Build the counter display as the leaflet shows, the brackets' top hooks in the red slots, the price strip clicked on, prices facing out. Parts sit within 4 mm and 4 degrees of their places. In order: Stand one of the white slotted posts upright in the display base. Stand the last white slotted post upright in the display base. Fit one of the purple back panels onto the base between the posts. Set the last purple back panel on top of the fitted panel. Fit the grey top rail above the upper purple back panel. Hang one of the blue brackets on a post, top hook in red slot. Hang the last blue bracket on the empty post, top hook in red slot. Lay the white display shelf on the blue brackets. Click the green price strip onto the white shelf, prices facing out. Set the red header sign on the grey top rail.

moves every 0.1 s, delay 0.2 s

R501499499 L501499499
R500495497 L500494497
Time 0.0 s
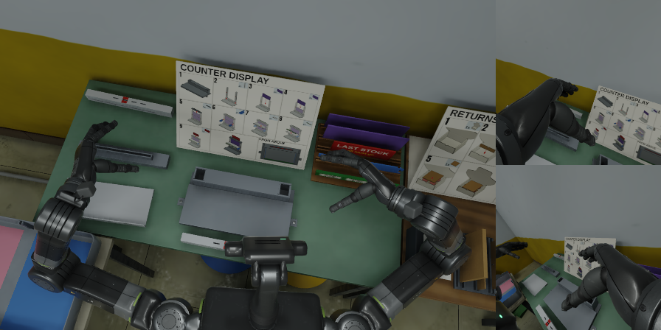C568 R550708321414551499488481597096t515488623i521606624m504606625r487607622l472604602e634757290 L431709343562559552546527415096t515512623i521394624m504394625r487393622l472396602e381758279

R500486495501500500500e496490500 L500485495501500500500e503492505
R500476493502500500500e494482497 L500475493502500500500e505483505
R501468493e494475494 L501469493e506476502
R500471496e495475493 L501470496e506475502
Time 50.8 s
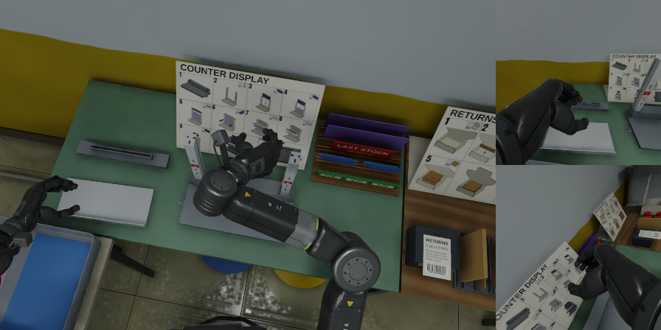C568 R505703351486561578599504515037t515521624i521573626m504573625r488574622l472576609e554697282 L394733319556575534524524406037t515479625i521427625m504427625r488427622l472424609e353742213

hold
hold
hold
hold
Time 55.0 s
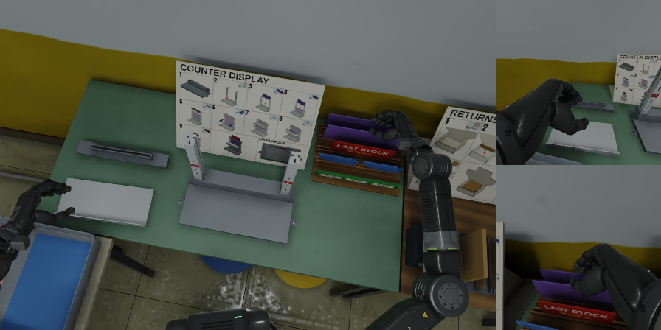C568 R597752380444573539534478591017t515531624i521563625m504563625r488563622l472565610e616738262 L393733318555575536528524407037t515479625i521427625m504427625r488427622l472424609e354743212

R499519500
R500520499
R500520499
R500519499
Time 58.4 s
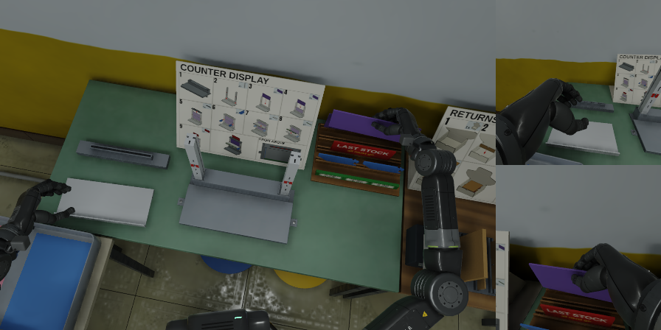C568 R597746381444573538533478592000t516540624i522555626m504554625r488563622l472565610e614736264 L393733318555575536528524407037t515479625i521427625m504427625r488427622l472424609e354742212

hold
hold
R499490494
R497482489
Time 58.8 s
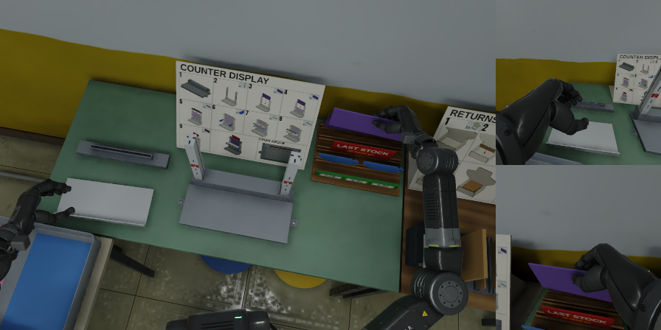C568 R597745381444573538533478592000t516540624i522555626m504554625r488563622l472565610e614735264 L393733318555575536528524407037t515479625i521427625m504427625r488427622l472424609e354742212

R493472484e505489492
R487467482499499501500e504485490
R481461479
R475460478499498501500
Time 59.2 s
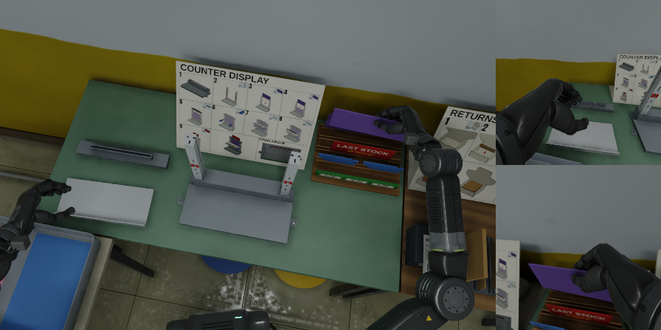C568 R595737376444573538533478592000t516540624i522555626m504554625r488563622l472565610e616733261 L393732318555575536528524407037t515479625i521427625m504427625r488427622l472424609e354742212

R470458478
R467461479
R463463480499499501500
R460465482499498501500
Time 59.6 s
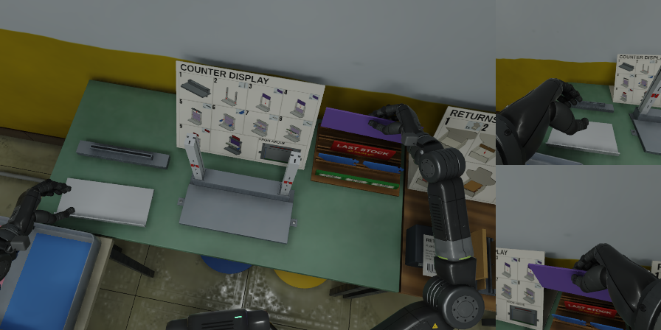C568 R582719367442573536532479592000t516540624i522555626m504554625r488563622l472565610e617725257 L393732318555575536528524407037t515479625i521427625m504427625r488427622l472424609e354743212

R458467483499498501500e492481503
R457469484
R456471484500498501500
R454473485500498502500
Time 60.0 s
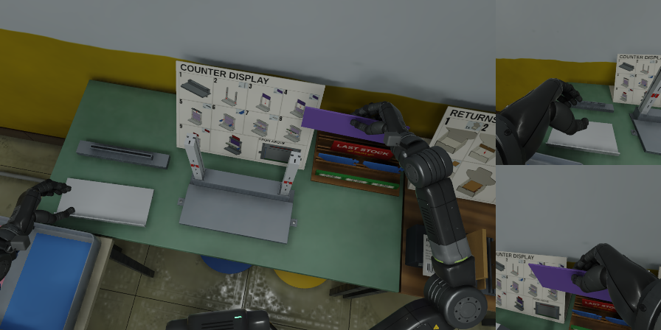C568 R567707361441573535530480593000t516540624i522555626m504554625r488563622l472565610e615720258 L393733318555575536528524407037t515479625i521427625m504427625r488427622l472424609e354742212

R454475486
R452475486499499501500e482478510
R452477487499498501500
R451479487
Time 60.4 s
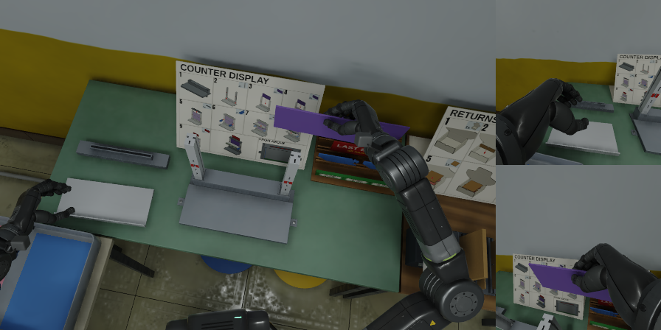C568 R545696355439572533529482594000t516540624i522555626m504554625r488563622l472565610e608711263 L393733318555575536528524407037t515479625i521427625m504427625r488427622l472424609e354742212

R450482488499499501500
R450483489e474479511
R451486489500499501500e474480510
R451489489500498501500e474482509
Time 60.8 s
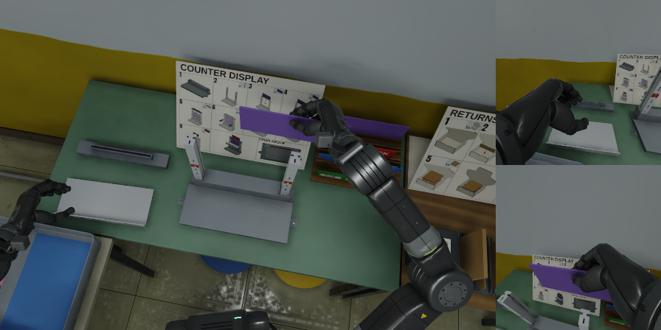C568 R527689351437572531527483595000t516540624i522555626m504554625r488563622l472565610e601705267 L393733318555575536528524407037t515479625i521427625m504427625r488427622l472424609e354742212

R457496491
R465502493500499501500
R476507495
R485509497
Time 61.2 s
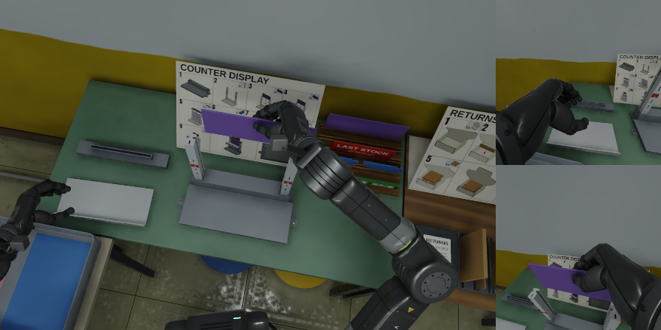C568 R506687347436571530526484595000t516540624i522555626m504554625r488563622l472565610e589697272 L392733318555575536528524407037t515479625i521427625m504427625r488427622l472424609e354742212

R494506498
R499502498
hold
hold
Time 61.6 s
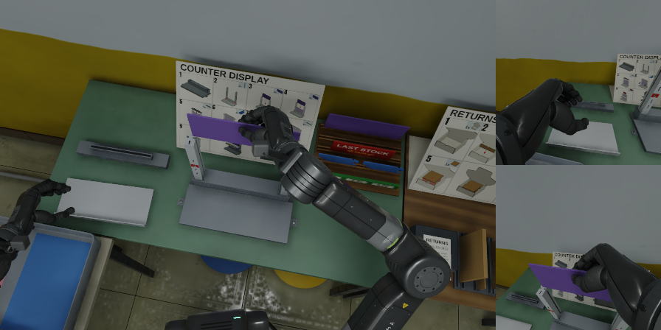C568 R501689346436571530526484595000t516540624i522555626m504554625r488563622l472565610e587697273 L393733318555575536528524407037t515479625i521427625m504427625r488427622l472424609e354742212

hold
hold
R502499499
R503499499
hold
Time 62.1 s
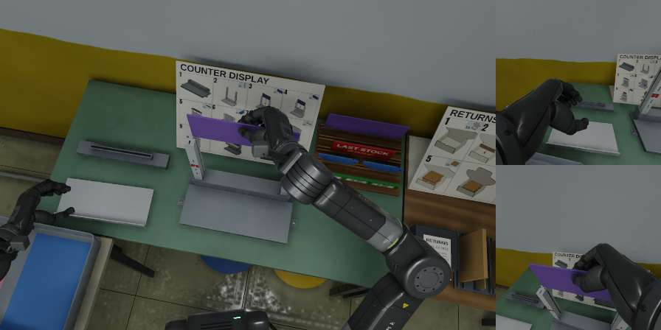C568 R501690346436571530526484595000t516540624i522555626m504554625r488563622l472565610e587697273 L393733318555575536528524407037t515479625i521427625m504427625r488427622l472424609e354742212

hold
hold
R501502499499500501500
R501506500
R501508500499500501500
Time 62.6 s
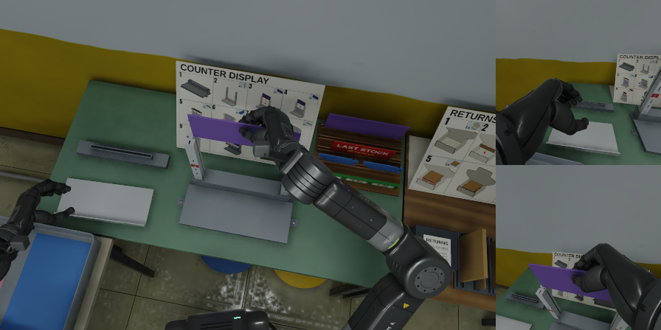C568 R502690346436571529526484595000t516540624i522555626m504554625r488563622l472565610e588697273 L393733318555575536528524407037t515479625i521427625m504427625r488427622l472424609e354742212

R501507500
R501506499
R501506499
R501506499
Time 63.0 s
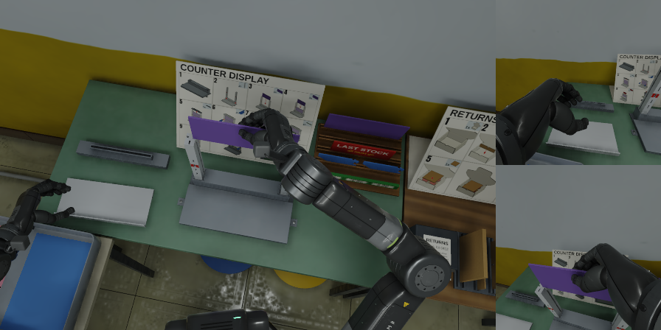C568 R502694347435570528526485595000t516540624i522555626m504554625r488563622l472565610e589699273 L393733318555575536528524407037t515479625i521427625m504427625r488427622l472424609e354742212

R501506499
hold
hold
hold
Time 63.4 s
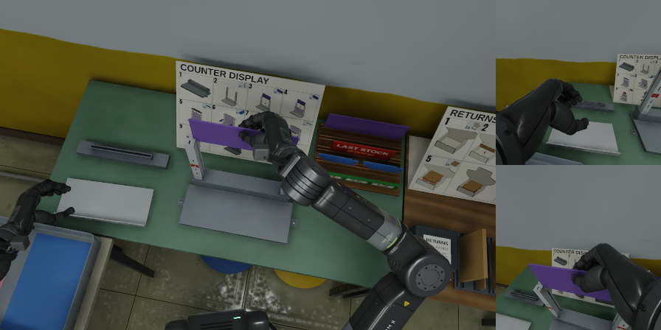C568 R501696347435571528526485595000t516540624i522555626m504554625r488563622l472565610e589700274 L393733318555575536528524407037t515479625i521427625m504427625r488427622l472424609e354742212

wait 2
R501508499e502501499
R501519499e506505499
R502529499
R502535499
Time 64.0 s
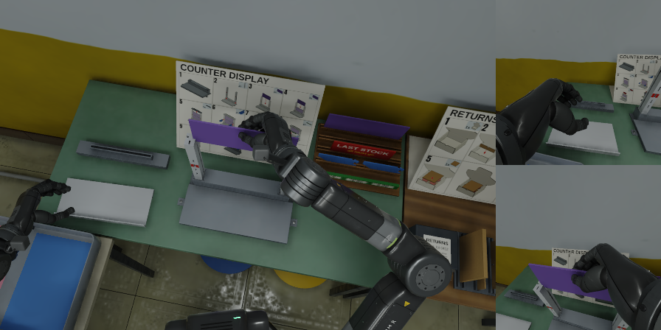C568 R501699347435571528526485595000t516540624i522555626m504554625r488563622l472565610e591701273 L393733318555575536528524407037t515479625i521427625m504427625r488427622l472424609e354742212

R501543499
R501546499e510518503
R501547499e509518503
R501547499e508520504
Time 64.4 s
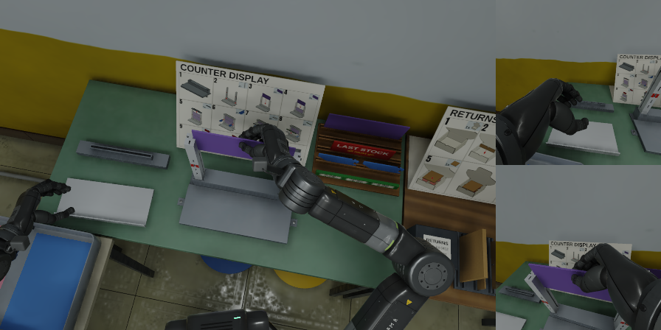C568 R501715347435571529526485595000t516540624i522554626m504554625r488563622l472565610e595708274 L393733318555575536528524407037t515479625i521427625m504427625r488427622l472424609e354742212

R501547499e506522506
R501548499e505522505
R501543499e503520505
R501539499e502519505
